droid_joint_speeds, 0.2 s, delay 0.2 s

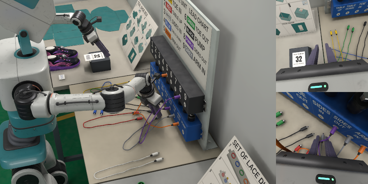R joints 93 18 -110 75 -95 54 -143, 614 -59 882, 33 15 -93, 41 -91 0, 22. L joints 57 83 -47 126 73 -78 41, 464 361 1020, 50 -1 -87, -2 -100 0, 27. Torso joints 380. Base. Camera 144 -1413 2047, 22 78 -58, 96 -28 -2

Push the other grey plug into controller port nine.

[0.22, 0.08, 0.12, 0.15, 0.13, 0.22, 0.00, 0.83, 0.00, 0.01, 0.00, 0.00, 0.00, 0.00, 0.00, 0.79, 0.000, 0.000, 0.000, 0.00]
